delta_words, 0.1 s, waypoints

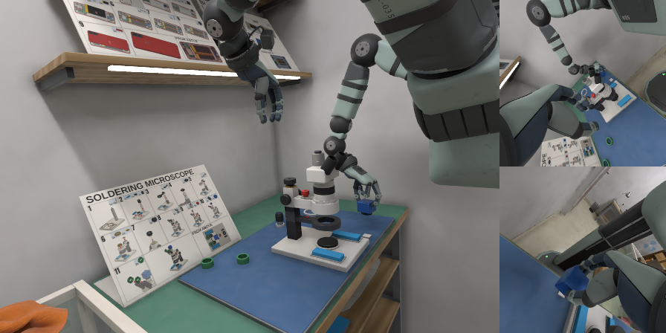R 336 302 847, 0 100 0, 63 0 -78, 37, tips 13 14 104, 20 64 106, 6 64 105, -8 34 49. L 41 6 593, 1 100 0, -59 1 -81, 30, tips 12 -18 105, 20 -60 105, 5 -61 105, -9 -34 55. Base. Camera 420, -2 18 98, 99 11 0

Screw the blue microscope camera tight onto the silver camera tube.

R left 12 up 46 near 5 cw 13 close 15t501517497i499492499m500492498r500500500 L right 0 open 1t500500500i500500500m500500500r500500500 B500500500
